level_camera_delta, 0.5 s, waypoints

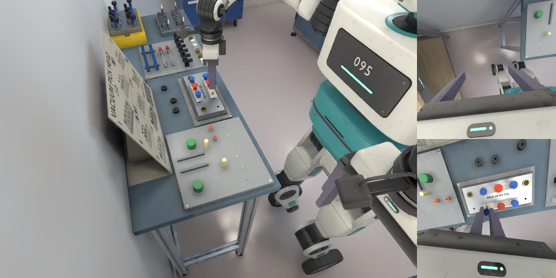R -8 567 706, 0 100 -1, 5 1 100, 16. L 204 404 114, 0 100 0, -30 0 95, 128. Base. Camera 653, -3 78 62, 100 4 0

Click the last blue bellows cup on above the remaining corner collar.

R500512502501500500496 L500500500500500500500 B500500500
